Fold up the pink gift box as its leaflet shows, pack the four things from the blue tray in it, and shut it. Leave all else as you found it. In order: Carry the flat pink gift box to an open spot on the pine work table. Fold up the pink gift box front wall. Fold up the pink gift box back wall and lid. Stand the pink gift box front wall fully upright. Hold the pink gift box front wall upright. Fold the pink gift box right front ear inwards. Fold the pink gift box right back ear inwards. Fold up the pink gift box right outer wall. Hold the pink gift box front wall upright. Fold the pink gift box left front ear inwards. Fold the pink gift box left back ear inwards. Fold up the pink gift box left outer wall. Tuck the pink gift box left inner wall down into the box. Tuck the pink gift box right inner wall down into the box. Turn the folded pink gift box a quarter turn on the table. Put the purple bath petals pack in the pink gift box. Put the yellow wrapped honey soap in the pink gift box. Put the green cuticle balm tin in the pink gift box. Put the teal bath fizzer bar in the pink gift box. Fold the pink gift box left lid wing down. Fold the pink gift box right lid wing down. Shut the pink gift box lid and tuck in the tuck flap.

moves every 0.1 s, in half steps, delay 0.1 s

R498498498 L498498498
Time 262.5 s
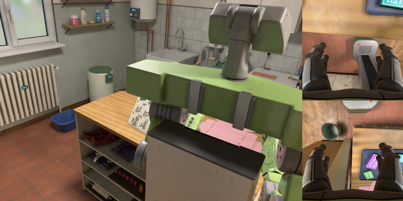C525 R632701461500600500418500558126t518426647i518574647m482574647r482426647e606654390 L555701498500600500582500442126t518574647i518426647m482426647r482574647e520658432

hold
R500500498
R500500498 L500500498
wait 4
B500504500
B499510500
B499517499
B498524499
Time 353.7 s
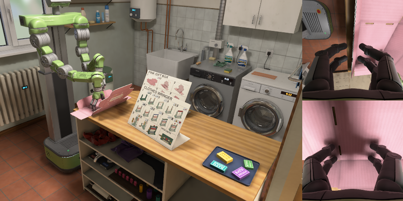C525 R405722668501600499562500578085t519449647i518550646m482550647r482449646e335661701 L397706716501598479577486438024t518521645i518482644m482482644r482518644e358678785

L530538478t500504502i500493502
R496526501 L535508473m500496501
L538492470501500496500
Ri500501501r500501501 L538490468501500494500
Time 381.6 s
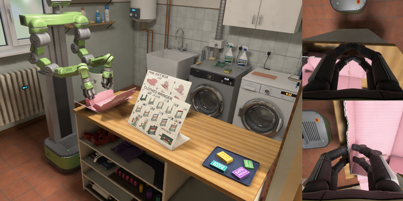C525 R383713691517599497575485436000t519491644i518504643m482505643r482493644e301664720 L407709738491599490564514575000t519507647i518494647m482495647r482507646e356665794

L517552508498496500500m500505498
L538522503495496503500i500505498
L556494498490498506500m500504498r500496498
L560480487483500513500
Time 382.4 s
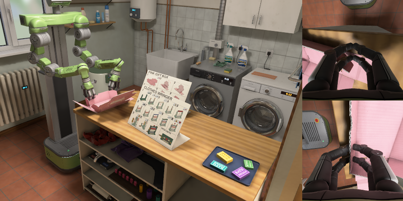C525 R383713691517599497574485435000t519493644i518506643m482504643r482492644e301664720 L423713732476593471559538572000t519507646i518494647m482495646r482507646e372663788

L491484432488500509500e524498475
L470490432
L458494439
L449504454t500497498r500496498
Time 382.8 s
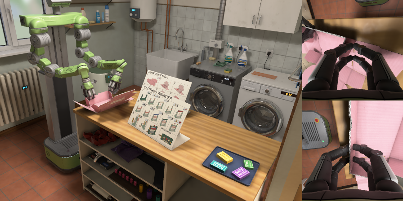C525 R383713691517599497574485435000t519493644i518505643m482505643r482492644e301665720 L421710720470589464556547568000t519507647i518495646m482495646r482507646e375662784

L451506470498500500500
L481502494t500498498i500503498
L516496512
L534494520t500488494i500516491m500516491r500483491
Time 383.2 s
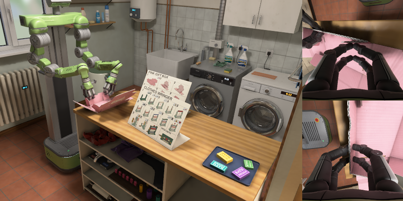C525 R382713691517599497575485435000t519493644i518505643m482505643r482493644e301665720 L414711714471588464557547568000t518508646i518495646m482495646r482507646e372663783

L534496524t500479489i500528482m500528481r500471482
L527498527t500472483i500537472m500538471r500462472
L519500527t500472482i500538471m500538470r500461471
L516498530t500480488i500530480m500530480r500470480
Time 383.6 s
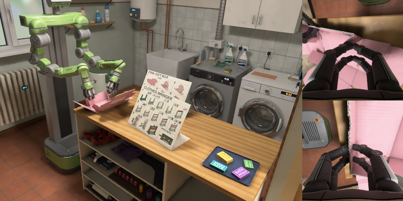C525 R383713691517599497575485435000t519493644i518505643m482505643r482493644e301665720 L420710718470588464556547568000t518505645i518495645m482496645r482506645e375662783

L513496532t500495497i500511495m500510495r500489495
L511492531t500507501i500493501m500493501r500506501
L508486528t500507501i500492501m500492501r500507501
L505474524502500498500t500509501i500489501m500489501r500510501
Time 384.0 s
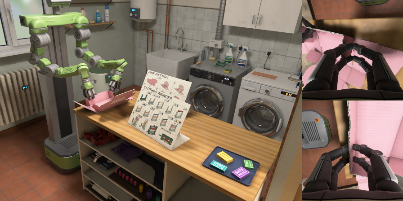C525 R383713691517599497575485435000t519493644i518505643m482505643r482493644e301665720 L424709725470588463556547568000t518509645i518493645m482493646r482508645e375661786

L503464521t500505501i500494501m500493501r500506501
L502454517501500496500t500506501i500493501m500493501r500507501
L508452512499500496500t500504500m500496500r500504500
L518464502491502494500t500505500i500494500m500495500r500505500
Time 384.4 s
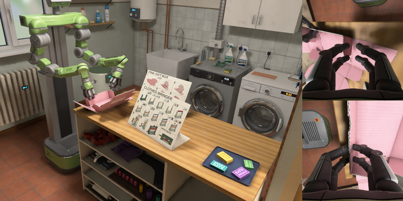C525 R383713691517599497575485435000t519493644i518505643m482505643r482493644e301665720 L425703729472589464557545568016t518516647i518485647m482484647r482516646e375659787

Ri500467477r500539469 L532482493483504492500t500502500i500497500m500497500r500502500
L542498485475504492500t500505500i500495500m500495500r500505500
L547506482471504491500t500502500i500498500m500497500r500503500
L550508479469506491500t500505500i500495500m500495500r500506500
